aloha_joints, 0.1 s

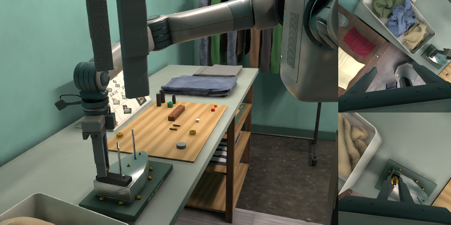R joints 81 2 -97 76 -97 80 71, 615 95 107, 0 0 -100, 8 -100 0, 26. L joints 135 75 -105 110 -69 112 -111, 444 480 470, 0 0 -100, 50 -86 0, 128. Torso joints 783. Base. Camera 338 870 565, 11 -93 -35, -99 -10 -4
[2.351, 1.302, -1.831, 1.925, -1.198, 1.956, -1.946, 1.00, 1.414, 0.030, -1.695, 1.321, -1.700, 1.403, 1.236, 0.20, 0.783, 0.000, 0.000, 0.000]

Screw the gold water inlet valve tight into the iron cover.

[2.351, 1.302, -1.831, 1.924, -1.198, 1.956, -1.946, 1.00, 1.396, 0.029, -1.670, 1.318, -1.722, 1.427, 1.870, 0.14, 0.782, 0.000, 0.000, 0.000]
